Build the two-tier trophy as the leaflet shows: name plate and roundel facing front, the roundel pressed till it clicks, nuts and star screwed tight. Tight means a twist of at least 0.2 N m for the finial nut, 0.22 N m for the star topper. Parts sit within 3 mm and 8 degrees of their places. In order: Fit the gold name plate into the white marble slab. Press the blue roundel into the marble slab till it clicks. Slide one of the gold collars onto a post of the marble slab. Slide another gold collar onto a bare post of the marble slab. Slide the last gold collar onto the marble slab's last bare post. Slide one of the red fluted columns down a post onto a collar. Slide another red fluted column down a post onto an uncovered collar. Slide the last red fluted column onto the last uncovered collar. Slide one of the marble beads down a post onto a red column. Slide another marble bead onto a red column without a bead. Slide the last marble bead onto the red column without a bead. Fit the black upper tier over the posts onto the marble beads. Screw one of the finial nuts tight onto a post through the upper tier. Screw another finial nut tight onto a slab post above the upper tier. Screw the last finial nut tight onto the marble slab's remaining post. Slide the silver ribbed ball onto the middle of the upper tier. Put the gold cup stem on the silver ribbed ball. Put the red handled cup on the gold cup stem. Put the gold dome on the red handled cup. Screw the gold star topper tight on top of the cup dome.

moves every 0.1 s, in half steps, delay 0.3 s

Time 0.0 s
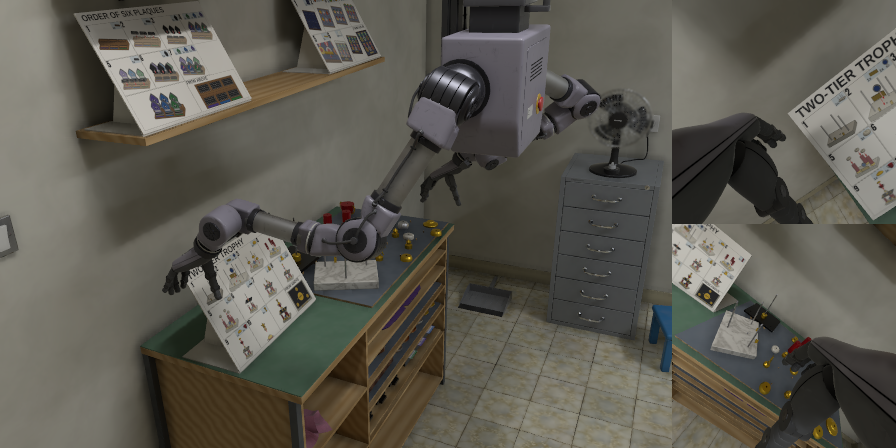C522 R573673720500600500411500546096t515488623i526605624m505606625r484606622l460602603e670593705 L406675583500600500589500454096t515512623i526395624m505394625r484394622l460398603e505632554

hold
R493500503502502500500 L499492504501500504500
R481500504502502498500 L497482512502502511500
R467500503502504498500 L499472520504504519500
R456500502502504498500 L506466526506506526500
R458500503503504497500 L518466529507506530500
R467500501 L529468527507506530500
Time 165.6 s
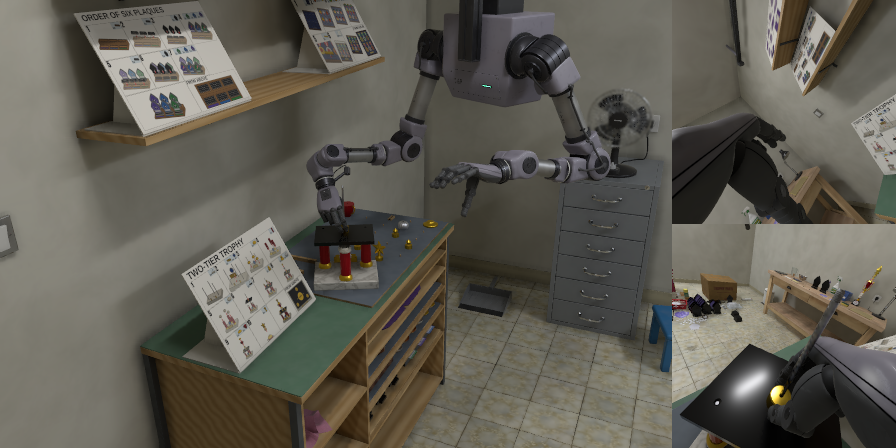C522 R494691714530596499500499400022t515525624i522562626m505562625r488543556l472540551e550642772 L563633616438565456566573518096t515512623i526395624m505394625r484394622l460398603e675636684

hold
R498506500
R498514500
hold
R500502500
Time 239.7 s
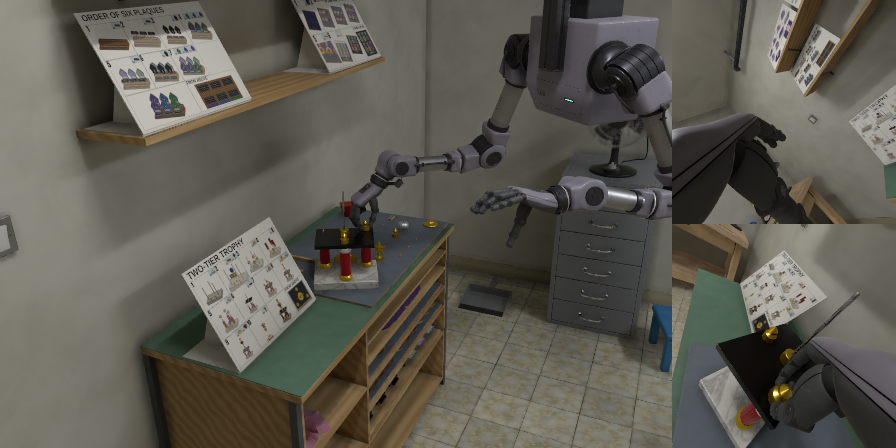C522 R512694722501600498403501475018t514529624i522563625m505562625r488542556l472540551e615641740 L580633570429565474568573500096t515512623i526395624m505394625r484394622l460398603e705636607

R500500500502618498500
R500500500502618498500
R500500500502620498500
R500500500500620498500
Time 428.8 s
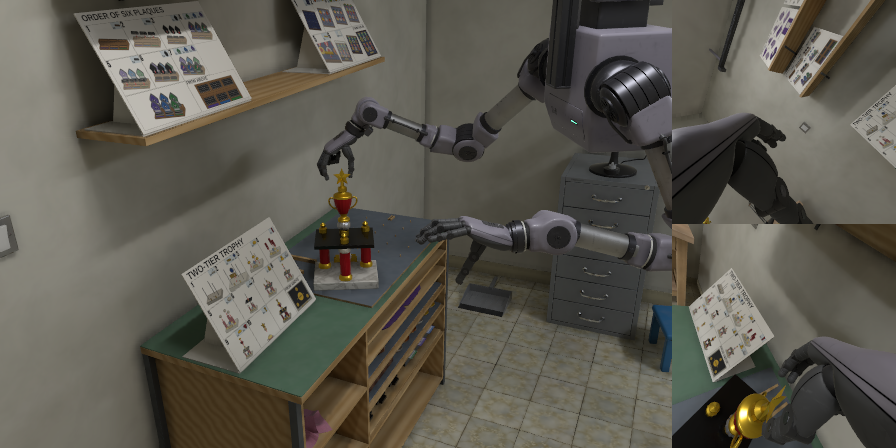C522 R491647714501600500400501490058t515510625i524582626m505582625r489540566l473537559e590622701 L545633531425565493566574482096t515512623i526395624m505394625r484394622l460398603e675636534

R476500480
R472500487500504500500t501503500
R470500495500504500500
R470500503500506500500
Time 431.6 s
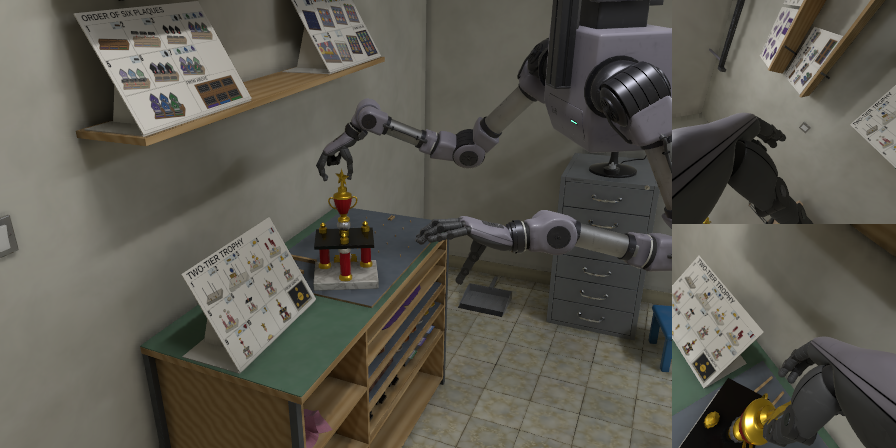C522 R489647712501600499401501512059t514508624i524582626m505582625r489540566l473537559e588624694 L545633531425565493566573482096t515512623i526395624m505394625r484394622l460398603e675636534

R472498506500506500500t502506500
R475498513
R479498522502504500500t500507501
R484500527502506500500
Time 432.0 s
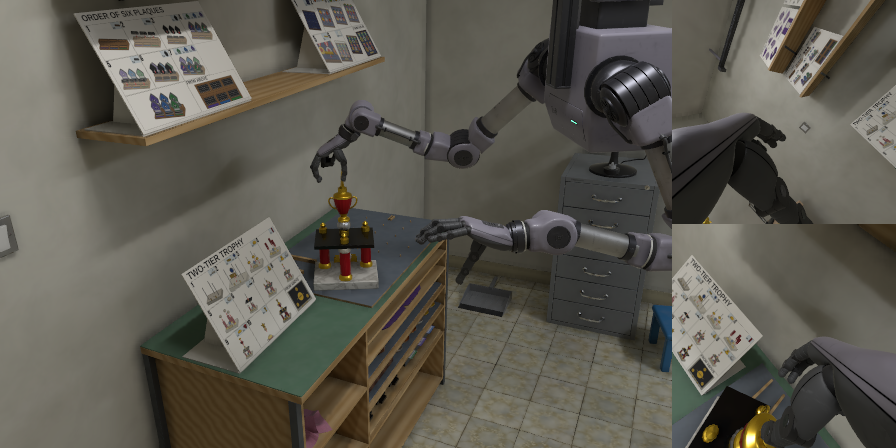C522 R485648710501600499401501515060t516507624i524582626m505582625r489540566l473537559e584623691 L545633531425565493566574482096t515512623i526395624m505394625r484394622l460398603e675636534

R489498530500506500500t499506501
R499500531500504500500t498505500
R507500530500504500500
R514502528500504500500t497502499
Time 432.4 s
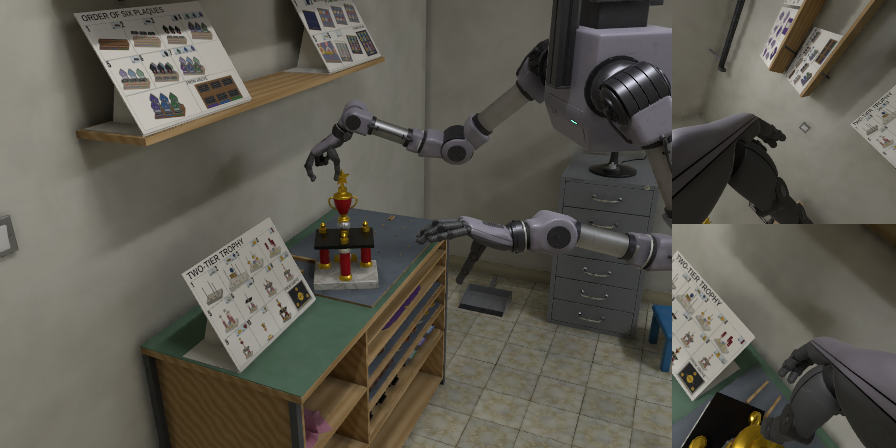C522 R480647714501600499402501519056t517511625i524582626m505582625r489540566l473537559e579619691 L545633531425565493565574482096t515512623i526395624m505394625r484394622l460398603e675636534

R519500525500504500500t497500500
R525500518502504500500t497498500
R528502511500504500500t497496500
R530502505500504500500t497495500
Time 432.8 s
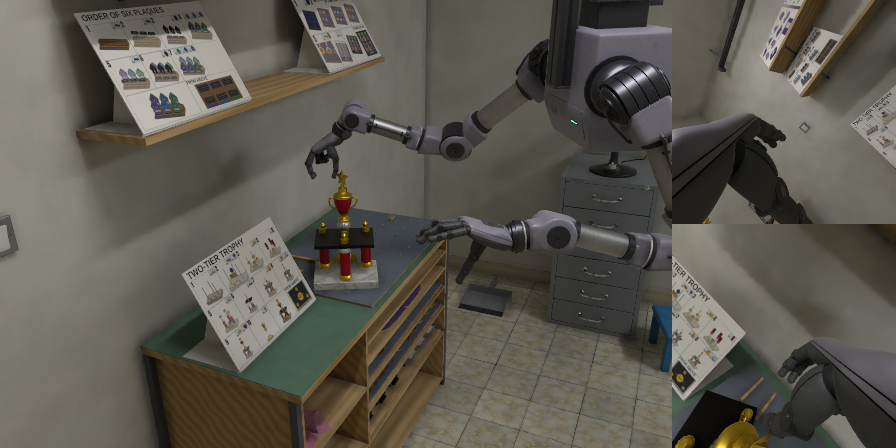C522 R481647720501600499403501522051t517516624i524582626m505582625r489540566l473537559e581618695 L545633531425565493565574482096t515512623i526395624m505394625r484394622l460398603e675636534

R530502497500504500500
R527502488500504500500t498494500
R522502483500504500500
R517502479500504500500t500494500
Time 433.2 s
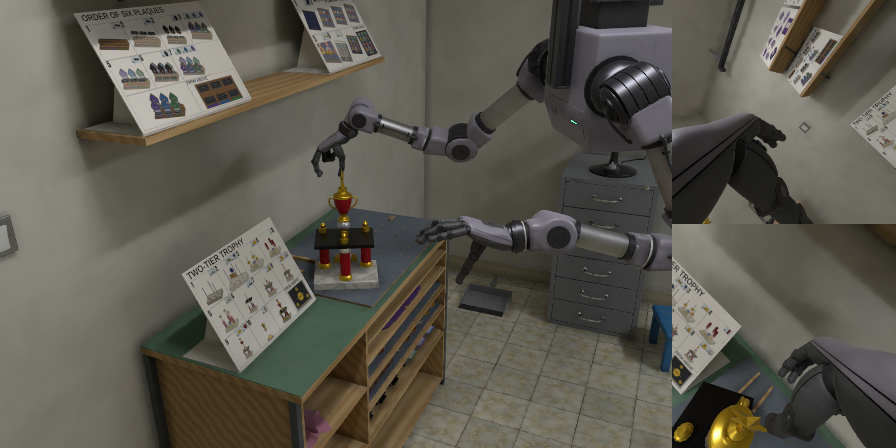C522 R487647722500600499403501525052t514515624i524582626m505582625r489540566l473537559e586622697 L545633531425565493565574482096t515512623i526395624m505394625r484394622l460398603e675636534

R512502476498504500500t501495500
R504500472498504500500t502496500
R497500470500504500500t503496500
R488500473500504500500
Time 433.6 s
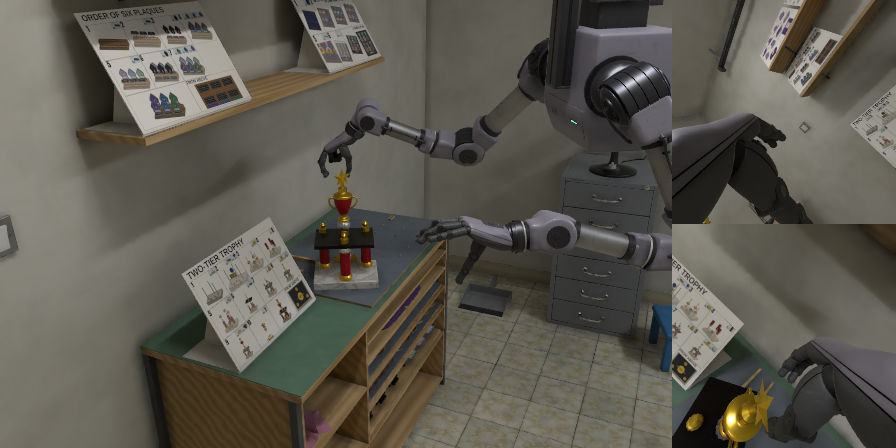C522 R491647719500600499404500528055t512512624i524582626m505582625r489540566l473537559e590625697 L545633531425565493566573482096t515512623i526395624m505394625r484394622l460398603e675636534

R481500477t503499500
R475500482
R474500488t503502500
R487500495t502501500i500497499m500497500
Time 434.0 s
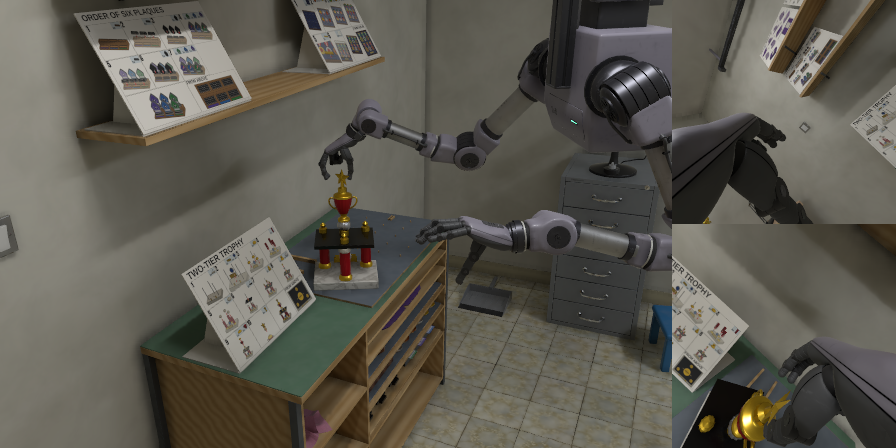C522 R491648714500600499405501531059t513508624i524582626m505582625r489540566l473537559e589626693 L545633531425565493566573482096t515512623i526395624m505394625r484394622l460398603e675636534

R515502499t501501500i499494499m500493500
R537504507i499491500m500490500
R543506516t500501500i499489500m500489500
R530504519t500506500i500499500m500499500
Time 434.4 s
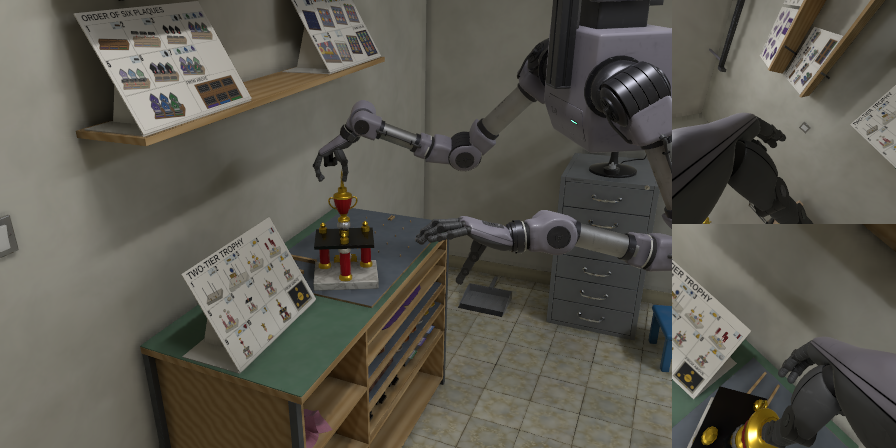C522 R486648712501600499405501531060t514506624i524581626m505582625r489540566l473537559e585624689 L545633531425565493565574482096t515512623i526395624m505394625r484394622l460398603e675636534

R514502511t501516499i500497499m500497498r500500498l500500499
Rt500503500i500498500m500497500r500500501l500500501
Rt500502500i500496500r500500501
Rt499501501i500497501m500497501l500500501
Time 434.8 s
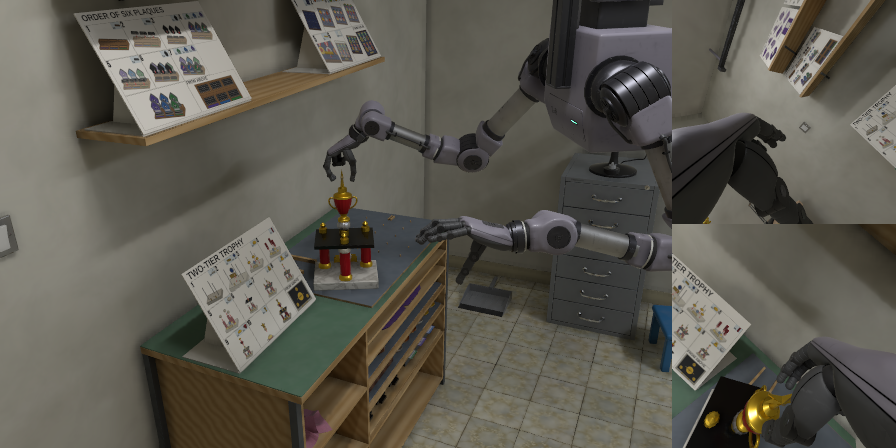C522 R494648714500600499405501531047t515510624i523572625m505572625r489540566l473537559e593627694 L545633531425565493566573482096t515512623i526395624m505394625r484394622l460398603e675636534

Rt500507500i500498500
hold
Rt500506500
Rt500505500
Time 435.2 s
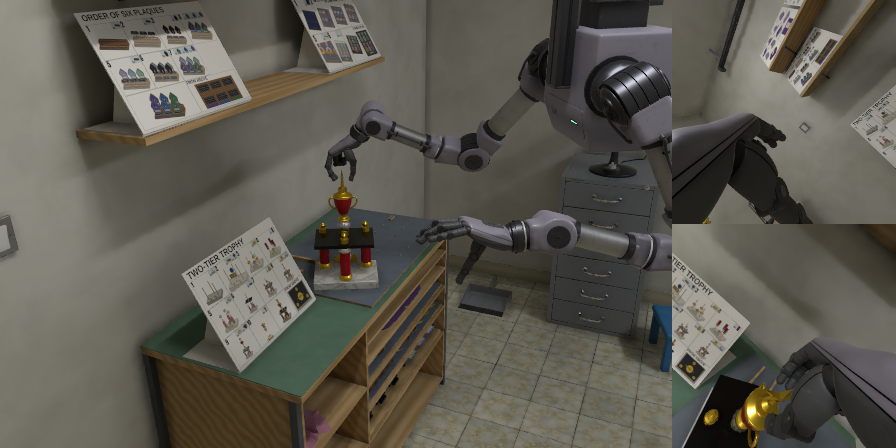C522 R494648714500600499405501531036t515517624i522568626m505568625r489540566l473537560e592627694 L545633531425565493566573482096t515512623i526395624m505394625r484394622l460398603e675636534

R500500500500496500500t500502500
R500500500500484500500t501510498i500495499m500495498r500500498l500500498
R502500502500472500500t500501500i500501500m500501500r500499500l500500499
R502500502500466500500t499500500m500501500r500499500l500500501
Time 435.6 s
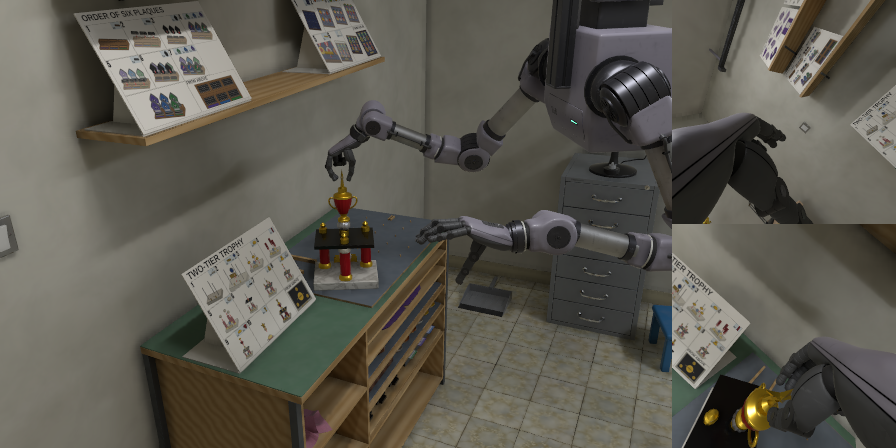C522 R494649714500600499405501531029t515523624i522567625m505567625r489540566l473537560e592627694 L545633531425565493566574482096t515512623i526395624m505394625r484394622l460398603e675636534

R500500500500466500500t499497501i500503501r500500501l500500501
R500500500500470500500
R500498500500476500500
R500500500500486500500
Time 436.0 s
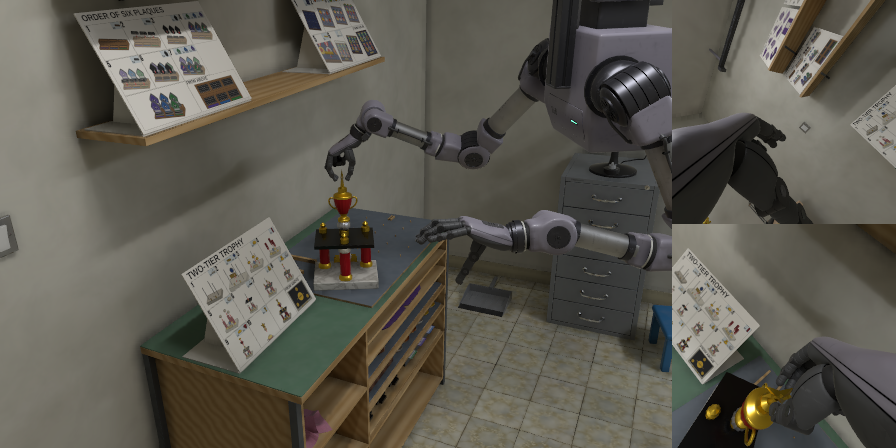C522 R494649715501600499401501515025t515527624i522567625m505567625r489540566l473537559e593626698 L545633531425565493565574482096t515512623i526395624m505394625r484394622l460398603e675636534

R500500500
hold
Rt500504500i500496500m500498500
Rt500506500i499494500m500496500
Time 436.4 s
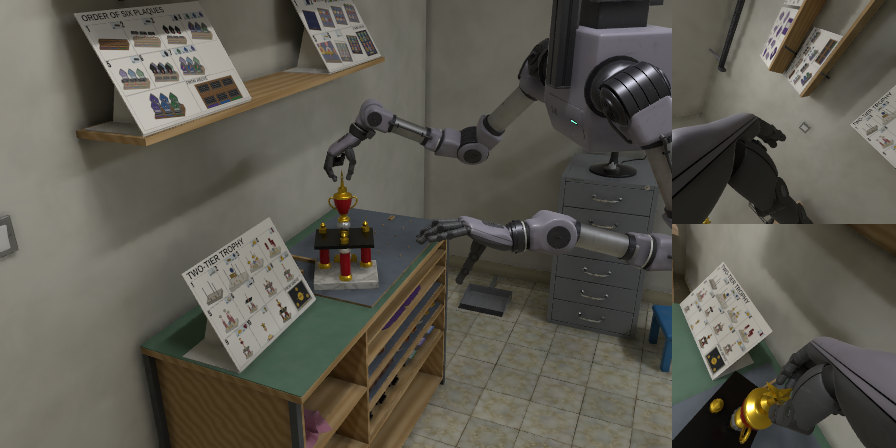C522 R494649715501600500400501497027t515526624i522568626m505567625r489540566l473537560e594624702 L545633531425565493565574482096t515512623i526395624m505394625r484394622l460398603e675636534

Rt500506500i499494500
Rt500505500i499493499m500496500
Rt500504500i499493499m500496500
Rt500504500i499494500m500496500
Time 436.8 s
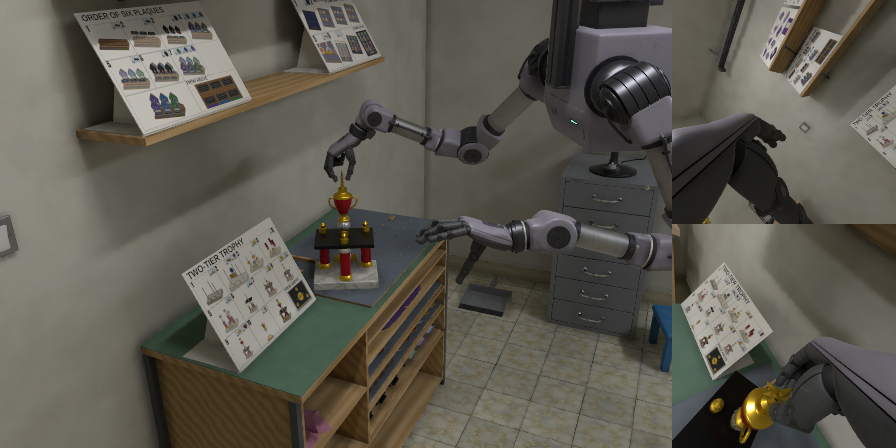C522 R494648715501600499400501497021t515529624i522565626m505565625r489540566l473537560e594624702 L545633531425565493566573482096t515512623i526395624m505394625r484394622l460398603e675636534

Rt500505500i500496500m500496500
Rt500500499i500495500m500496500
Ri500499500m500495501
Rt500500499m500495500
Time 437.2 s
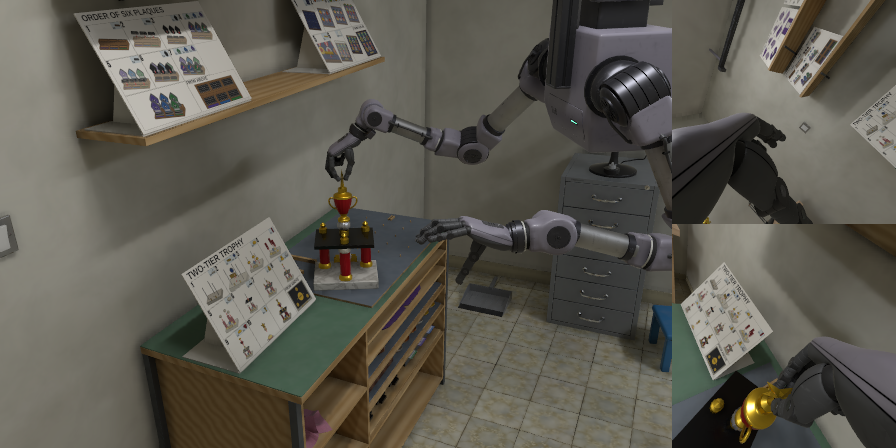C522 R494649715501600499400501497010t515534625i521556625m505560625r489540566l473537560e594624702 L545633531425565493566573482096t515512623i526395624m505394625r484394622l460398603e675636534

Rm500495500
Rt501504500i500496499m500498499
Rt502514496i499490497m500495497r500500497l500500498
R500500500500510500500t503523491i499486494m500491494
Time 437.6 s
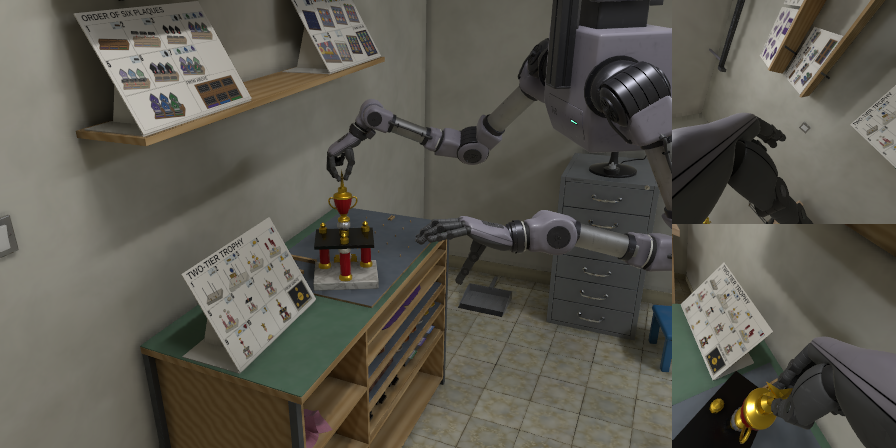C522 R494648715501600499400501497007t515534624i521555626m505555626r489540566l473537560e594624702 L545633531425565493565574482096t515512623i526395624m505394625r484394622l460398603e675636534

R500500500500536500500t503526488i499484493m500489493r500500497l500500497
R500500500500560500500r500500497
R500500500500570500500t505528488i499483493m500487493r500500497l500500498
R500498500500574500500t506531486i498481492m500485492r500500497l500500498
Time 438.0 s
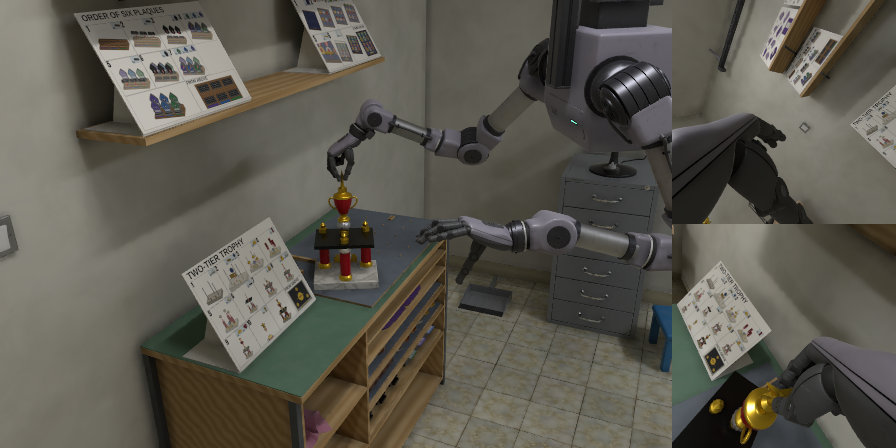C522 R494649715501600499400501508002t514536624i521553625m505553624r489540563l473537557e594625700 L545633531425565493566573482096t515512623i526395624m505394625r484394622l460398603e675636534

R500498500500574500500t507534483i498480491m500484491r500500497l500500498
R500498500502574498500t507536481i498480490m500483490l500500498
R500498498502574498500r500501497l500501498
R500498498500572498500t508536481l500501498
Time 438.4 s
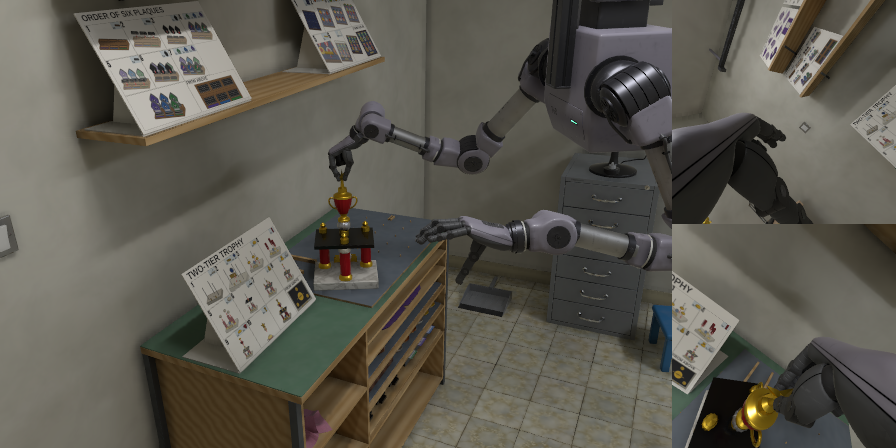C522 R494649715500600498413501550001t513537624i521552626m505553624r489540560l473537555e591628691 L545633531425565493566573482096t515512623i526395624m505394625r484394622l460398603e675636534

R500498498500574498500
R500498498500574498500t510536481r500501499l500501498
R500498498500574500500
R500498498500574500500
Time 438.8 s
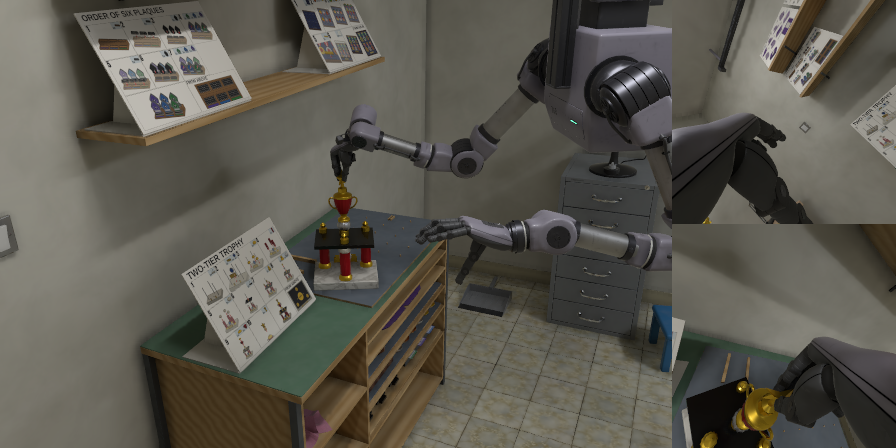C522 R494649715499600498455501589001t511536624i521551625m505553625r488541557l473538553e582626678 L545633531425565493565574483096t515512623i526395624m505394625r484394622l460398603e675636534

R499498496500574498500
R499498496500572498500t511536481i499483492r500501499l500501500
R499498496498572500500
R499496496498564500500
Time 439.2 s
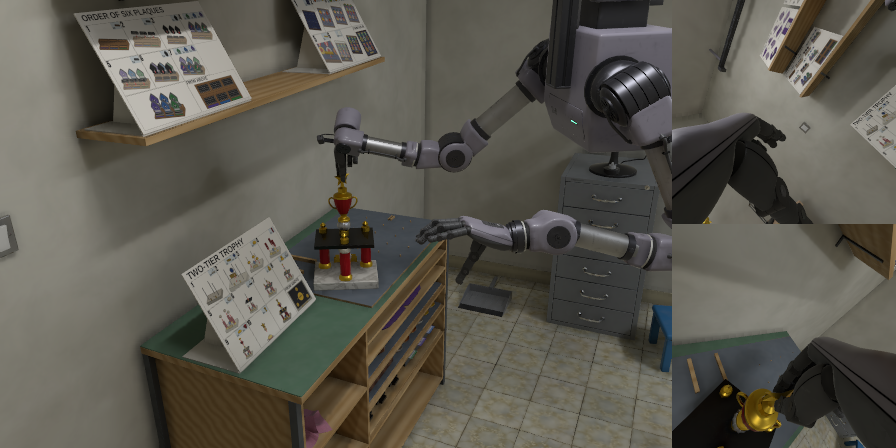C522 R494649715499600499499501600001t511536624i521550625m505554625r488542556l472539551e575620674 L545633531425565493565574483096t515512623i526395624m505394625r484394622l460398603e675636534

R499496496498538500500t513537480m500480489
hold
hold
hold
